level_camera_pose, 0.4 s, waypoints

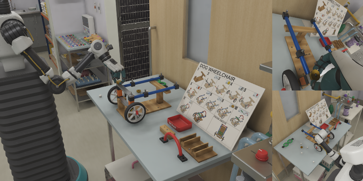R -127 563 1353, 0 100 1, 90 1 -44, 22, tips 14 27 124, 24 65 125, 6 63 124, -10 41 57, -21 41 51. Base. Camera 734, -2 42 91, 100 5 0
R468641588500600501590501456022t500500500i500500500m500500500r500500500l500500500 B500500500

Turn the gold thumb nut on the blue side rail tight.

R469641589500600500559500419006t504511498i499494499m500496499r499501500
